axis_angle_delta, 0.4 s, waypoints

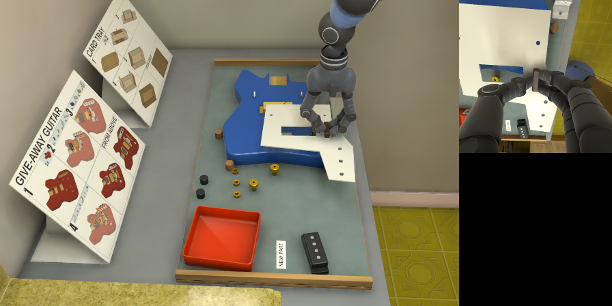R 633 -196 137, -1 0 -100, -96 -28 1, 7, tips 0 -15 175, 15 15 177, -15 15 177. Base. Camera 490 762 911, 29 -68 -67, -93 -35 -5

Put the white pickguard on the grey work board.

position: -8.8 13.5 -0.8; rotation: 0.91 0.38 0.14 0.4; gripper: 0.0; thumb: 0.0 2.4 -1.2; index: 0.0 -2.0 -0.9; middle: 0.0 -2.0 -0.9
base: 0.0 0.0 0.0
